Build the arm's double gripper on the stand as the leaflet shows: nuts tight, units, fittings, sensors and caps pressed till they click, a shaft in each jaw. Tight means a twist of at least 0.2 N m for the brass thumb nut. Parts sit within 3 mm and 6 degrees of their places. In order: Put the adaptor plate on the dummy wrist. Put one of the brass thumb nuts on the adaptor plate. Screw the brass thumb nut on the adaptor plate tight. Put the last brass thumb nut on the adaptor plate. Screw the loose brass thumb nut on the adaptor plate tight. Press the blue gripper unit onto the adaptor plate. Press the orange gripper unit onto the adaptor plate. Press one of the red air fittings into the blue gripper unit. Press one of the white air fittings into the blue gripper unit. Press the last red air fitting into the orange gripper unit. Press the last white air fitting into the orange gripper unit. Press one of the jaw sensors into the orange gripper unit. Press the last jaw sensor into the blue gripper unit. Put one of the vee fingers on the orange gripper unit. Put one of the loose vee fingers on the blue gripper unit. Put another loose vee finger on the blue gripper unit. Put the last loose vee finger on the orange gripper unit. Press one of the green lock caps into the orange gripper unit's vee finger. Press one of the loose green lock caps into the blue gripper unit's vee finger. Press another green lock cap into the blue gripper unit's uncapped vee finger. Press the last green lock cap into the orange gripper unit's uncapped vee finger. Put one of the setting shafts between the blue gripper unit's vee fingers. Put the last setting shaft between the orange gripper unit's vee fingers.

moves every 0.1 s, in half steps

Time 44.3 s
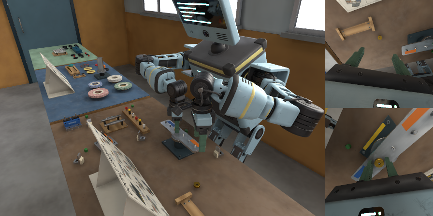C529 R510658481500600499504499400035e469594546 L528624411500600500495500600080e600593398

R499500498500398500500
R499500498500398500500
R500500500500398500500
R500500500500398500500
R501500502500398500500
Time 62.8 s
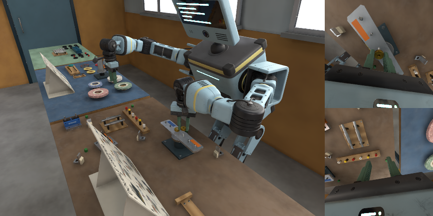C529 R420625566500600501446499584044e467585624 L519650470500600500403500524024e564599408

L500510500
L500502500
hold
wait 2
L498504501
L499510502
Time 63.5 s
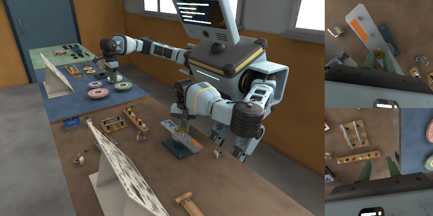C529 R420624566500600501446499584044e467585624 L518652470500600500403500524024e564600408

L499514502
L500516500
L500518500
L500520500500504500500
L500512500500528500500
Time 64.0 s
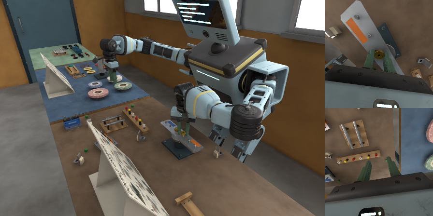C529 R420624566500600501446499584044e467585624 L518657470500600500403500525025e564603409

L501504502500556500500
L501502502500578500500e500496500
L502502501500594500500
L502502501500602500500
L502502499498602499500
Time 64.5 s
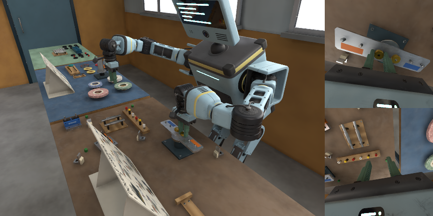C529 R420625566500600501446499584044e467585624 L518657470500600500446500584024e564603408

L500502500498602499500
L500502500498602499500e498494501
L500502500498602501500
L500502500498602501500
L500502500498602499500
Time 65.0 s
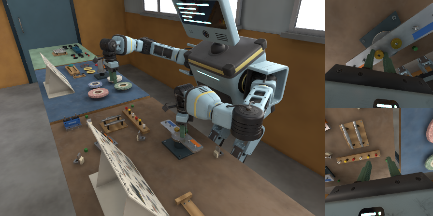C529 R420624566500600501446499584044e467585624 L518657470500600500538500593024e564603408

L500502500498602499500
L500502500498602501500e500496500
L500502500498602501500
L500502500498602501500
L500502500498602501500
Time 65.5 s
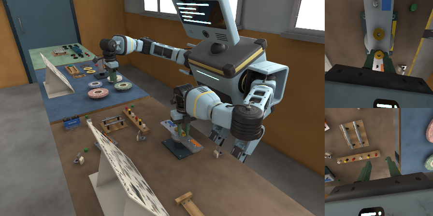C529 R420624566500600501446499584044e467585624 L518657470500600500598500522024e564603408

L500502500498602501500e500496500
L500502500498602501500
L501502502498602501500
L501502502498602501500
L501502502500602500500
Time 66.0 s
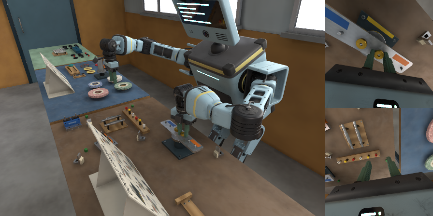C529 R420625566500600501446499584044e467585624 L518657470500600500573500432024e564603408

L501502502499602498500e498496501
L501502502498602499500
L501502502498602501500
L501500502498602501500
L501500502498602501500
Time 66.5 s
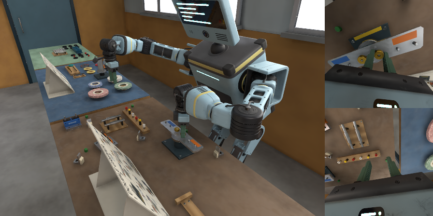C529 R420624566500600501446499584044e467585624 L518657470500600500486500401024e564603408

L501500502498602501500e500496500
L501500502498594501500
L501500502498558501500
L501500502498522501500
hold
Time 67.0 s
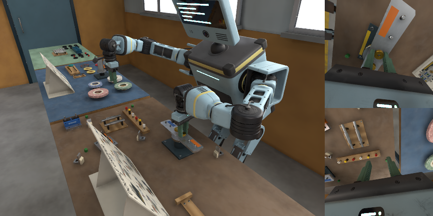C529 R420624565500600501446499584044e467585624 L518657470500600500429500430024e564602408

hold
L500500500500470500515
L500500500500440500510
L500500500500418500500e500496500
L500500500501406502500
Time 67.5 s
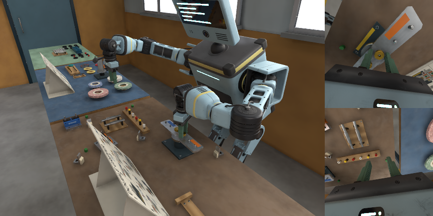C529 R420624566500600501446499584044e467585624 L518657470500600500460500408034e564602409

L499500498501400502500
L499500498502398499500e500500500
L499500498502398499500
L500500500500398500500
L502500499500398500500e500498500
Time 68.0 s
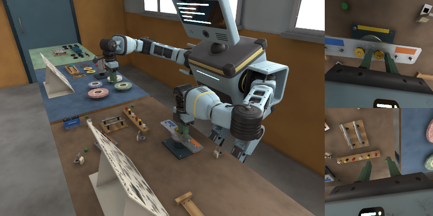C529 R420624566500600501446499584044e467585624 L518657470500600500552500415034e564603408

L502500499502398499500
L500500500502398499500
L500500500500398500500e498498501
L500498500501398502500
L500498500502398501500
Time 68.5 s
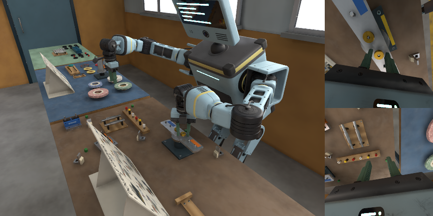C529 R420625566500600501446499584044e467585624 L518657470500600500600500494034e564602408

L502500499502398499500e500498500
L500500500502398499500
L501500502500398500500
L501500502500398500500e498500501
L501500502502398499500
